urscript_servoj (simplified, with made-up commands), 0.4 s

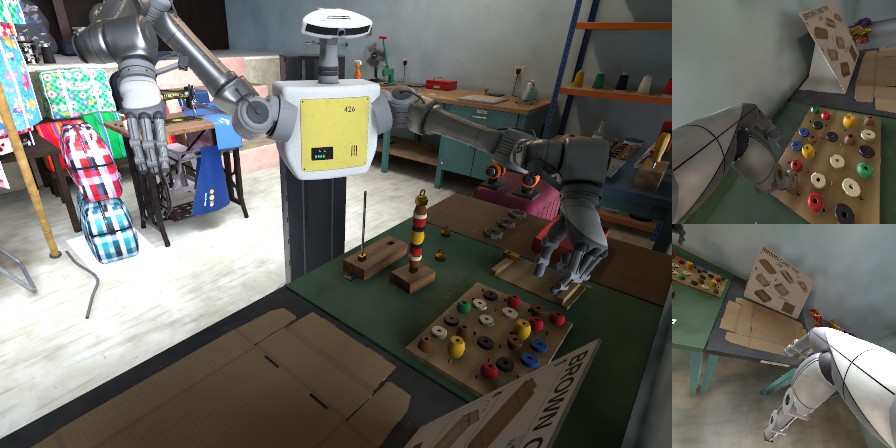R joints 30 147 -46 117 -33 34 162, 423 -473 1079, 0 0 -100, 100 0 0, 104, tips 9 -10 133, 25 112 135, 7 113 135, -11 113 131. L joints 67 44 -46 79 73 -63 34, 812 159 907, -9 -33 -94, -96 26 0, 23, tips 14 -24 134, 16 -78 135, 7 -47 80, -11 -43 71. Torso joints 583. Base. Camera 1236 -408 1305, -84 31 -44, 34 94 1
right: servoj([0.5211, 2.5636, -0.8078, 2.0450, -0.5710, 0.5927, 2.8335])
right: rq_move(0)
right: set_thumb([0.009, -0.010, 0.133])
right: set_index([0.025, 0.112, 0.135])
right: set_middle([0.007, 0.113, 0.135])
right: set_ring([-0.011, 0.113, 0.131])
left: servoj([1.1731, 0.7632, -0.8042, 1.3703, 1.2695, -1.1047, 0.5861])
left: rq_move(200)
left: set_thumb([0.014, -0.024, 0.134])
left: set_index([0.016, -0.078, 0.135])
left: set_middle([0.007, -0.047, 0.080])
left: set_ring([-0.011, -0.043, 0.071])
set_torso([0.583])
set_base([0.000, 0.000, 0.0000])

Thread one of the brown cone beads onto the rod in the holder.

right: servoj([0.5186, 2.5638, -0.8071, 2.0460, -0.5724, 0.5901, 2.8344])
left: servoj([1.0907, 0.8059, -0.7982, 1.4061, 1.2329, -1.0560, 0.6379])
left: rq_move(201)
left: set_thumb([0.014, -0.023, 0.134])
set_torso([0.584])
set_base([0.000, 0.000, -0.0001])
